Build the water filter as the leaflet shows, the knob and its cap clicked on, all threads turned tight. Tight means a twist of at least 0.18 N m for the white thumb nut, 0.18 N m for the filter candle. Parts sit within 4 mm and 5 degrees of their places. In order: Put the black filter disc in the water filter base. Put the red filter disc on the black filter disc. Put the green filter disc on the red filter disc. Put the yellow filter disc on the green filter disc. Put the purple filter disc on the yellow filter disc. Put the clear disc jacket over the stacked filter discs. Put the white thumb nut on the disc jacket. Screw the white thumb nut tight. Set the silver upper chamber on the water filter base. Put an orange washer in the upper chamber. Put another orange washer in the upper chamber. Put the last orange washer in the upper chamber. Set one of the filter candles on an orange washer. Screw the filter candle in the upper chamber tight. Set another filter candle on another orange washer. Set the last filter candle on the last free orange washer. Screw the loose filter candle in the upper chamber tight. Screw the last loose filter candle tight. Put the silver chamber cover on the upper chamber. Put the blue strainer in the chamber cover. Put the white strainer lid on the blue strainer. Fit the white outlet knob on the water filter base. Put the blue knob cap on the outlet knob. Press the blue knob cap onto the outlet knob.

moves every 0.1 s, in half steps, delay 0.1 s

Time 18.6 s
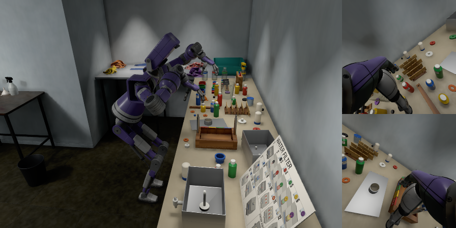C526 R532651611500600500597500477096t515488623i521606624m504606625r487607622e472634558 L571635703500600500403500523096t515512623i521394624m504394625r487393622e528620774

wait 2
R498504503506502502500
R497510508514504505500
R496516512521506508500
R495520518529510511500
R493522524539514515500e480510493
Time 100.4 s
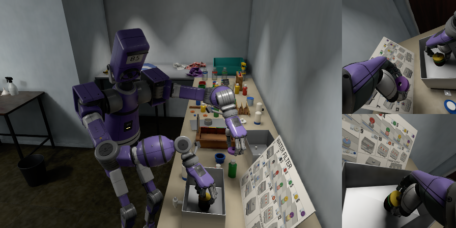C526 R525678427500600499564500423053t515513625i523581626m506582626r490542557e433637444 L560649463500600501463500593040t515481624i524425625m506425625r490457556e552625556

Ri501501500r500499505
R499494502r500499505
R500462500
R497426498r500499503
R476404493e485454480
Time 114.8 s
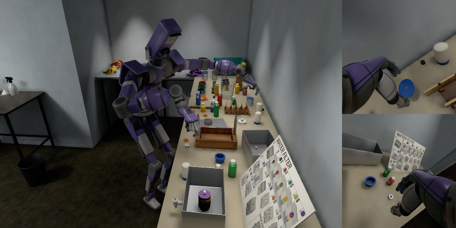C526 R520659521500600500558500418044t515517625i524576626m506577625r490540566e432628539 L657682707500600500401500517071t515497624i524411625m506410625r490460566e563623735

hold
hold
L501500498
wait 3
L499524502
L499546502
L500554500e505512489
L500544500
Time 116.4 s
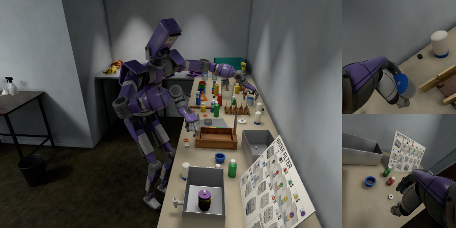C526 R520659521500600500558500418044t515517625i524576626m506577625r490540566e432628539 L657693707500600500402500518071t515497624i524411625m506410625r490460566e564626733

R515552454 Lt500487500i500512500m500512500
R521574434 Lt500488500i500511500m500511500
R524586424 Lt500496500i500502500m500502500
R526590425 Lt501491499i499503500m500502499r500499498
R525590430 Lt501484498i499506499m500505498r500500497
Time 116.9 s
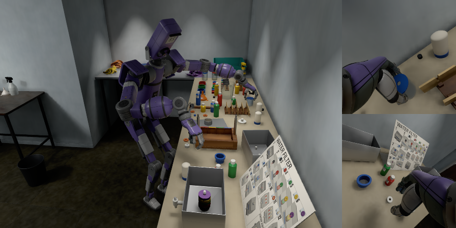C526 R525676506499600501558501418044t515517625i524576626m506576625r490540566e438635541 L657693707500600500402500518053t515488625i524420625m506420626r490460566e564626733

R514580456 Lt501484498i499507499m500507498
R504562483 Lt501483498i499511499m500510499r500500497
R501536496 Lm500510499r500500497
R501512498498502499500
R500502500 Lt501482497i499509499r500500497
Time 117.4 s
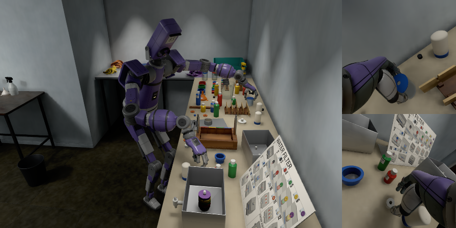C526 R528692498500600500558500418044t515517625i524576626m506576625r490540566e442640543 L657693707500600500402500518050t515486624i524421625m507421626r490460561e564626733

L500496500
L500468500
L498436499m499508498r500499498
L495408494
L485400482500502500500
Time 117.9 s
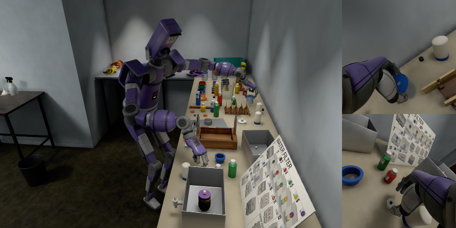C526 R528692498500600500557500418044t515517625i524576626m506576625r490540566e442640543 L657684707500600500402500518050t515486624i524421626m506421626r490459558e563622736

L463420455500516500500m500508498r500499498
L438452428500532500500
L425480411500540503500
L422494409499538502500
L422500406499538502500
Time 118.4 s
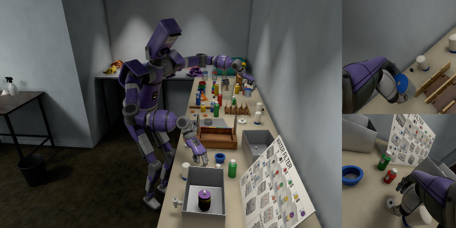C526 R528692498500600500557500418044t515517625i524576626m506576625r490540566e442640543 L643669691500600501408500539050t515486624i523421626m506421625r490458556e559615742

L420500408499538502500
L424500410499536502500
L429500416499532502500
L444500434499526502500
L460500453499520502500
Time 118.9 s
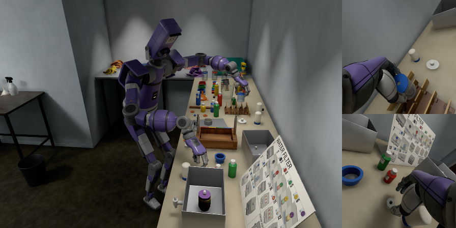C526 R528692498500600500557500418044t515517625i524576626m506576625r490540566e442640543 L624669668500600500425500566050t515486624i523421626m506421625r490458556e559616741

L477500474499512502500
hold
L500500500
Lt500482497i500509499r500499500
hold
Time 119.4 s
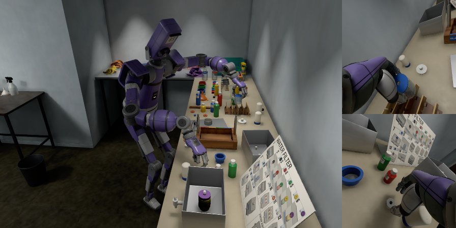C526 R528692498500600500557500418044t515517625i524576626m506576625r490540566e442640543 L620669663500600500430500571050t515486624i524421626m506421625r490458556e559617741

hold
R500524500e502502501
R502548501e505510503
R502552501500498500500
R502546501
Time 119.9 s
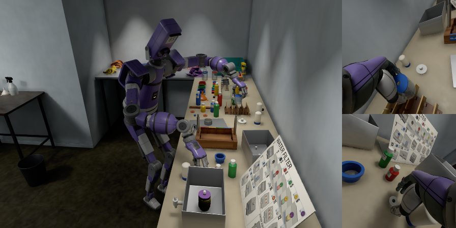C526 R528700498500600500557500418044t515517625i524576626m506576625r490540566e443642544 L620669663500600500430500571050t514486624i524421626m506421625r490457556e559617741

R500526500
hold
R500500500
hold
Rt500503500i500497500m500498500 L496498495
Rt500509500i500491500m500492500 L479488473500502500500
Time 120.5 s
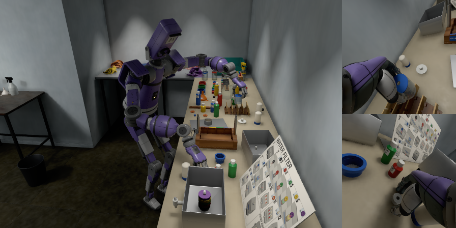C526 R528703498500600500558500418044t515517625i524576626m506576625r490540566e444644544 L620669663500600500430500571050t514486624i524421626m506421625r490457556e559617741

Rt500513500i500487500m500488500 L457474446500506500500
Rt500512500i500489500m500488500 L437464422500510500500e521510473
Rt500505500m500495500 L425458408500512500500e529514459
Rt500503498i499498499m500499499 L421454403500512500500e535520446
Rt501511496i499495498m500497498r500500498 L421454401500512500500t502482498i499509499e540524433
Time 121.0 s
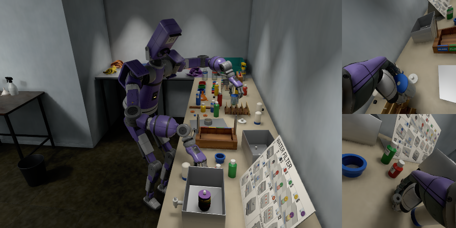C526 R528703498500600500558500418024t515526625i524565626m506566626r490540566e444643544 L605660645500600500435500576050t514486624i524421626m506421625r490457556e566620732

Rt502517494i498493497m500494497r500500497 L423458405500512500500e539522423
Rt502518495i499492498m500493498 L428458411500510500500e537516416
Ri499491497m500493497r500500497 L443466428500508500500
Rr500500497 L458476449500508500500
Rm499492497 L477486474
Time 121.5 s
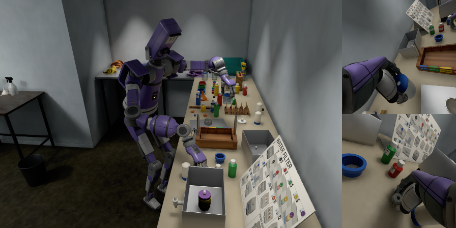C526 R528703498500600500558500418022t515529624i524565625m507566625r490540562e444644544 L587650622500600500442500582050t515486625i524421626m506421625r490457556e574624713

R500492500r500501497 L493496493
R500462503
R500428510
R504410539500490500500i498491498r500501497
R508402572500480500500
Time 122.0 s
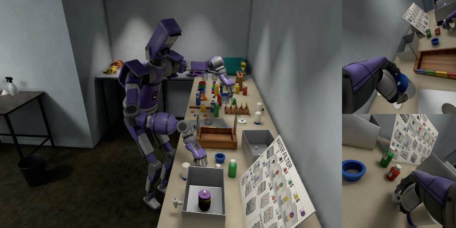C526 R528693500500600500558500419022t515528624i525564625m506566625r490541559e441639542 L585649620500600500443500582050t515486625i524421626m506421625r490457556e575624712

R510406590500474500500
R510406597502472501500e485466490
R511412596502474501500e495466489
R511416593502474501500
R508432576502478501500
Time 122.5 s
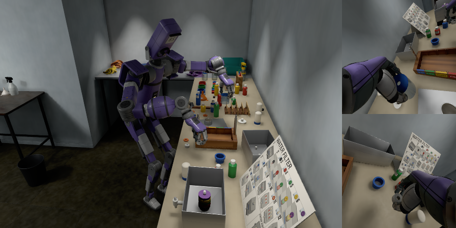C526 R531668524500600499575499434022t515528624i524565626m506566625r490542556e437631540 L585649620500600500443500582050t515486625i524421626m506421625r490457556e575625712

R507448556502484501500
R505474531
hold
R500500500
hold
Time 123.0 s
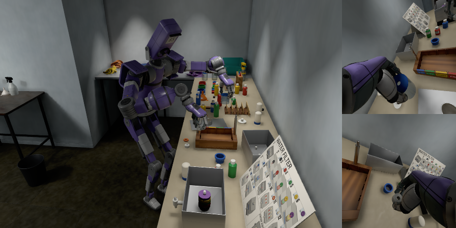C526 R532659534500600500581500442021t515529624i524564626m505566625r490542556e439629539 L585649620500600500443500582050t515486625i524421626m506421625r490457556e575625712

hold
hold
B501499500
B501497499
Lt503482497i498509499 B502494498
B504490496
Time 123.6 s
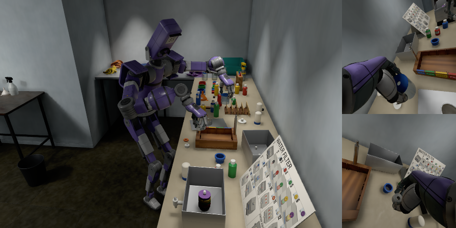C526 R531659533500600500581500441021t515529624i524564626m505566625r490542556e438629538 L585649619500600500444500583050t515486625i524421626m506421625r490457556e574625710

B506487495
B507484495
B508481494
Lt500482497 B509479493
B510476491
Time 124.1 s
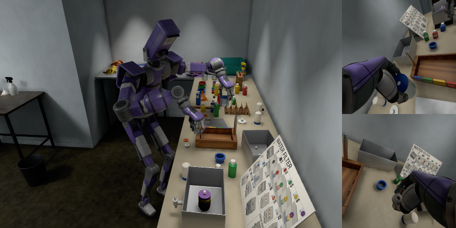C526 R525659522500600500580500440021t515529624i524564626m505566625r490542556e433629529 L581649606500600500445500584050t516486624i523421626m506421625r490457556e572625698

B511473490
B512471490
B513469489
Rt501515496i498490497r500501499 B514467488
B515465488
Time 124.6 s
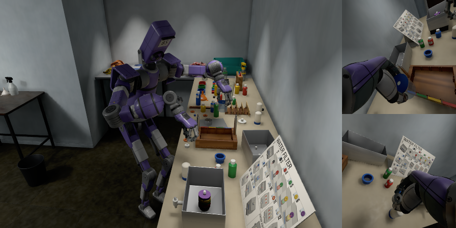C526 R514659503500600500577500436021t515528624i524564626m505566625r490542556e422629514 L573649585500600500449500586050t516486624i523421626m506421625r490457556e568625677

Lt499482497 B515464488
B516462487
B516462487
B516461486
B516460486
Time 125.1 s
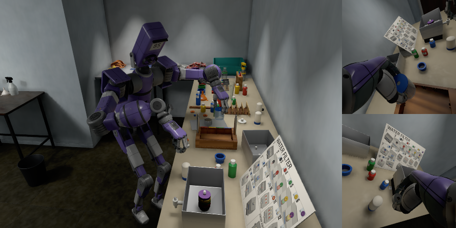C526 R499659479500600500574500433021t515528624i524564626m505565625r490543555e408629495 L562649558500600500453500588050t514486624i523421626m506421625r490457556e562625650

B517460486
B517460486
B516461486
B516461486
B516462487
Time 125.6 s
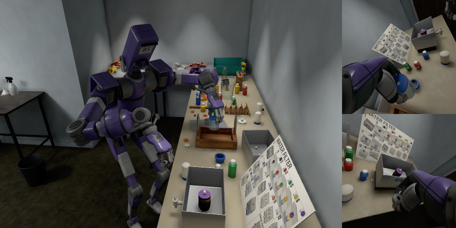C526 R482659455500600500570500429021t515528624i524564626m505565625r490543555e392629476 L549649531500600500458500591050t514486624i523421626m506421625r490457556e554625623

B516463487
B515465488
B514466488
B513469489
B512470490
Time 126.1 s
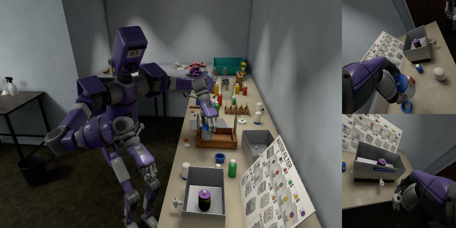C526 R466659435500600500567500426021t515528624i524564626m505565625r490543555e377629459 L537649507500600500462500592050t514486624i523421626m506421625r490457556e546625599

B511473491
B511475491
Rt500515496m501494498 B510477492
B508481493
Lt502482497 B507484494
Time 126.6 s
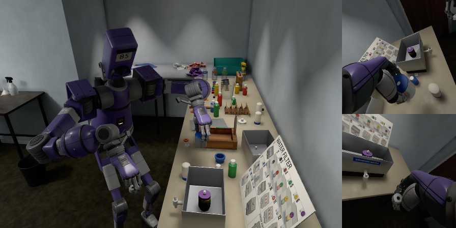C526 R455659421500600500565500424022t514528624i524564625m506566625r490543555e366629449 L527649491500600500465500594050t514486624i523421626m506421625r490457556e539625583

B506487495
B504489497
B503493498
B502496498
Rt503516496
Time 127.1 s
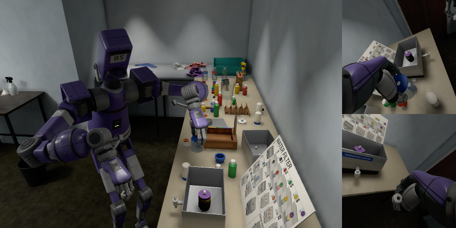C526 R450659416500600500564500423022t514528624i524564625m506566625r490543555e362629444 L523649485500600500466500594050t515486624i523421626m506421625r490457556e537625577

hold
hold
hold
hold
L500496466
L500494430
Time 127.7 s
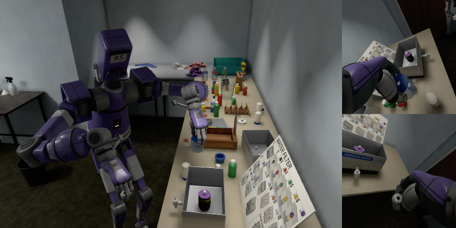C526 R450659416500600500564500423022t515528624i524564625m506566625r490543555e362629444 L524649485500600500466500594050t515486624i523421626m506421625r490457556e537625574

L501492398
L502490382
L499488375
L499488372
L501488374e455474390
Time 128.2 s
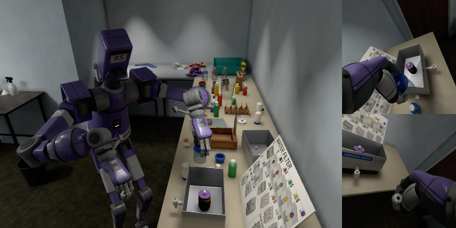C526 R450659416500600500564500423022t515528624i524564625m506566625r490543555e362629444 L524646455500600501466499594050t515486624i523421626m506421625r490457556e530624543

L501494376
L501516393
L501542415
L502556455
L501556484
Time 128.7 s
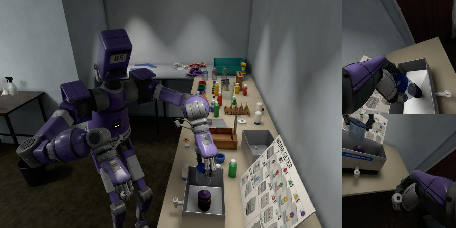C526 R450659416500600500564500423022t515528624i524564625m506566625r490543555e362629444 L524651428500600501466499594050t515486624i523421626m506421625r490457556e518622522

L503534500
L502512501
hold
hold
hold
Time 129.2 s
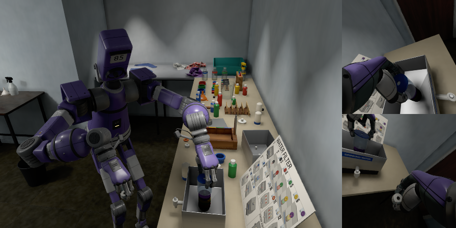C526 R450659416500600500564500423022t515528624i524564625m506566625r490543555e362629444 L525657427500600500466500594050t515486624i523421626m506421625r490457556e518625523

hold
L500500503
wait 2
L502500501
Rt503516496
hold
L500502500
